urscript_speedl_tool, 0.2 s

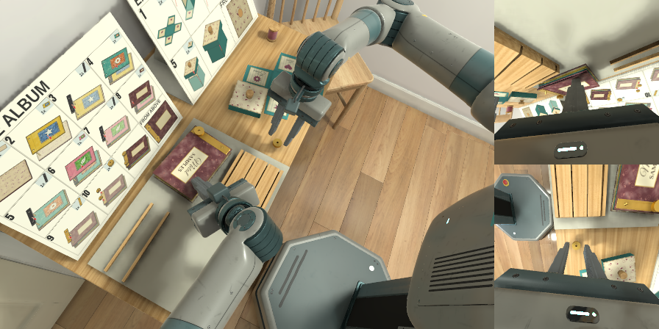R 177 678 406, -6 100 -8, -80 0 60, 37. L -24 682 263, -41 70 59, -82 0 -57, 0. Base. Camera 732, 12 90 42, 99 -13 0

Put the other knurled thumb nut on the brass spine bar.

speedl(in_tool([0.003, 0.001, 0.026, -0.02, -0.26, -0.02]), a=5) # right
rq_move(182) # right
speedl(in_tool([0.001, 0.002, 0.000, 0.00, 0.00, 0.00]), a=5) # left
rq_move(254) # left
set_base([0.000, 0.000, 0.00])
